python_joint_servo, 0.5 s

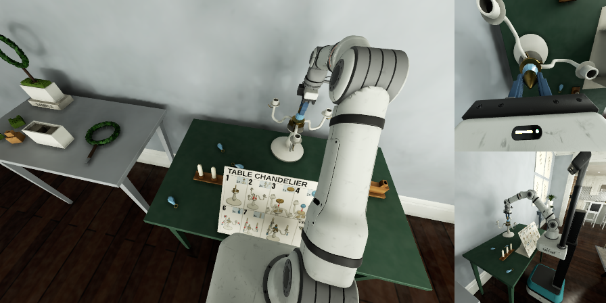R joints 0 42 73 0 64 -90, 711 -4 1036, 1 0 -100, -100 1 -1, 27. Torso joints 545. Base. Head 13 52. Camera -2 168 1570, 60 14 -78, 23 -97 0
arm.servo_j([0.008, 0.742, 1.275, 0.003, 1.113, -1.572])
arm.gripper.move(0.027)
torso.move(0.545)
base.move(0.000, 0.000, 0.000)
head.move(0.228, 0.901)

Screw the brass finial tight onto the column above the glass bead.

arm.servo_j([0.009, 0.738, 1.284, -0.001, 1.106, -0.435])
arm.gripper.move(0.024)
